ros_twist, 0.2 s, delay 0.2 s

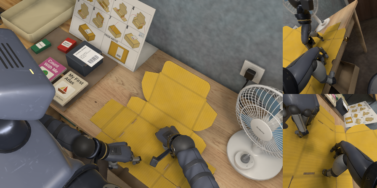R 471 -103 16, 17 -6 -98, 33 94 0, 47, tips 13 3 123, 13 87 124, 6 44 75, -10 40 66, -21 39 60. L 320 -32 0, 13 -6 -99, -75 65 -14, 33, tips 15 -14 110, 15 -81 110, 6 -43 75, -10 -40 66, -22 -39 60. Base. Camera -30 -393 1116, 46 38 -80, 64 -77 1

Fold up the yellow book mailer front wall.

right_twist: {linear: {x: 0.003, y: 0.001, z: -0.001}, angular: {x: 0.00, y: 0.00, z: 0.00}}
right_gripper: {position: 0.047}
right_thumb: {thumb_x: 0.000, thumb_y: 0.000, thumb_z: 0.000}
right_index: {index_x: 0.002, index_y: 0.006, index_z: 0.003}
right_middle: {middle_x: 0.000, middle_y: 0.000, middle_z: 0.000}
right_ring: {ring_x: 0.000, ring_y: 0.000, ring_z: 0.000}
right_little: {little_x: 0.000, little_y: 0.000, little_z: 0.000}
left_twist: {linear: {x: 0.023, y: 0.000, z: -0.003}, angular: {x: 0.00, y: 0.00, z: 0.00}}
left_gripper: {position: 0.034}
left_thumb: {thumb_x: 0.000, thumb_y: 0.000, thumb_z: 0.000}
left_index: {index_x: 0.000, index_y: 0.000, index_z: 0.000}
left_middle: {middle_x: 0.000, middle_y: 0.000, middle_z: 0.000}
left_ring: {ring_x: 0.000, ring_y: 0.000, ring_z: 0.000}
left_little: {little_x: 0.000, little_y: 0.000, little_z: 0.000}
cmd_vel: {linear: {x: 0.000, y: 0.000}, angular: {z: 0.00}}
